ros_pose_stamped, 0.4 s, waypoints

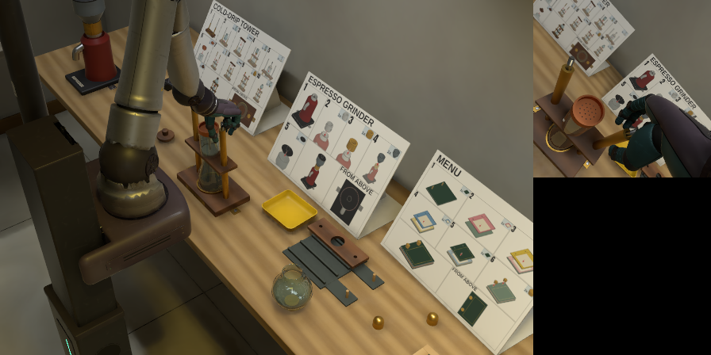R 417 222 246, 3 -1 -100, 96 27 2, 33, tips 15 23 125, 24 70 125, 6 70 125, -10 41 61, -22 40 54. Base. Camera -359 -1049 1377, 44 61 -65, 81 -59 0
pose: {position: {x: 0.4173, y: 0.2218, z: 0.2459}, orientation: {x: 0.606, y: 0.795, z: 0.002, w: 0.015}}
gripper: {position: 0.0327}
thumb: {thumb_x: 0.0154, thumb_y: 0.0228, thumb_z: 0.1245}
index: {index_x: 0.0244, index_y: 0.0704, index_z: 0.1251}
middle: {middle_x: 0.0057, middle_y: 0.0705, middle_z: 0.1249}
ring: {ring_x: -0.0099, ring_y: 0.0407, ring_z: 0.0606}
little: {little_x: -0.0219, little_y: 0.0399, little_z: 0.0544}
base: {forward: 0.0000, left: 0.0000, turn_left: 0.000}

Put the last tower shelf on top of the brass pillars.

pose: {position: {x: 0.4174, y: 0.2215, z: 0.2552}, orientation: {x: 0.606, y: 0.795, z: 0.002, w: 0.015}}
gripper: {position: 0.0479}
thumb: {thumb_x: 0.0155, thumb_y: 0.0100, thumb_z: 0.1245}
index: {index_x: 0.0240, index_y: 0.0830, index_z: 0.1252}
middle: {middle_x: 0.0067, middle_y: 0.0837, middle_z: 0.1249}
ring: {ring_x: -0.0099, ring_y: 0.0413, ring_z: 0.0633}
little: {little_x: -0.0207, little_y: 0.0390, little_z: 0.0593}
base: {forward: 0.0001, left: 0.0001, turn_left: 0.000}
